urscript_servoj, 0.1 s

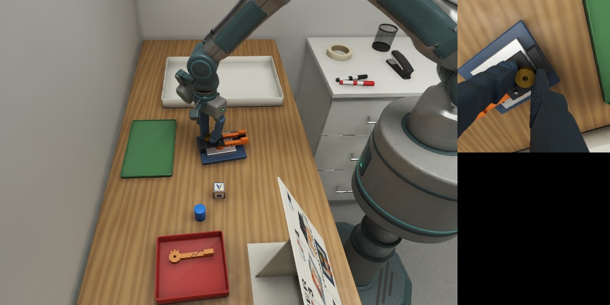R joints -15 52 89 0 39 118, 626 162 65, 0 0 -100, 98 -22 0, 23. Torso joints 252. Base. Camera 282 788 736, 27 -63 -73, -91 -42 3
servoj([-0.2655, 0.9021, 1.5479, 0.0014, 0.6832, 2.0520])
rq_move(190)
set_torso([0.252])
set_base([0.000, 0.000, 0.0000])

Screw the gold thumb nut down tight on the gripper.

servoj([-0.2616, 0.8974, 1.5567, -0.0026, 0.6804, 2.4015])
rq_move(150)
